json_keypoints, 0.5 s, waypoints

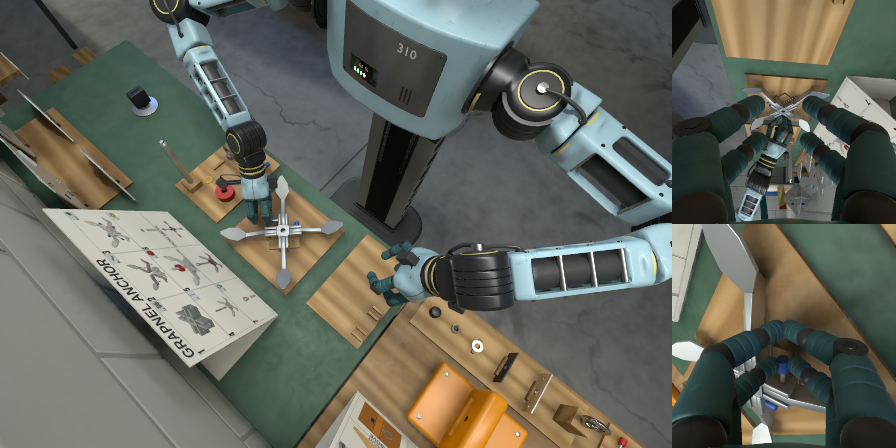R 396 -127 28, 35 35 -87, -62 -61 -50, 0, tips 19 -6 130, 19 5 130, -19 10 131, -19 -12 131. L 369 217 238, 3 -46 -89, 100 7 0, 30, tips 18 23 131, 19 -23 131, -19 -24 131, -19 23 131. Base. Camera 561 230 843, -31 -22 -92, -63 77 3
{"right": {"points": [353.2, -168.3, 132.5, 401.9, -120.5, 33.3, 389.4, -132.6, 23.3], "thumb": [18.6, -5.9, 129.7], "index": [18.6, 5.2, 129.8], "middle": [-18.6, 10.4, 130.9], "ring": [-18.6, -12.3, 130.9]}, "left": {"points": [365.1, 272.3, 344.5, 393.7, 218.5, 238.2, 344.2, 215.3, 238.2], "thumb": [18.3, 22.7, 131.3], "index": [18.6, -23.2, 130.7], "middle": [-18.6, -23.7, 130.9], "ring": [-18.6, 23.2, 131.2]}, "base": [0.0, 0.0, 0.000]}

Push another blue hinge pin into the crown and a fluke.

{"right": {"points": [347.3, -162.2, 131.9, 395.8, -114.3, 32.6, 383.2, -126.6, 22.6], "thumb": [18.6, 14.1, 117.7], "index": [18.6, -23.8, 108.8], "middle": [-18.6, -22.6, 108.9], "ring": [-18.6, 21.7, 108.9]}, "left": {"points": [365.0, 272.9, 344.4, 393.6, 218.8, 238.2, 344.1, 215.6, 238.1], "middle": [-18.6, -23.6, 131.0], "ring": [-18.6, 23.3, 131.2]}, "base": [-0.1, 0.1, 0.000]}
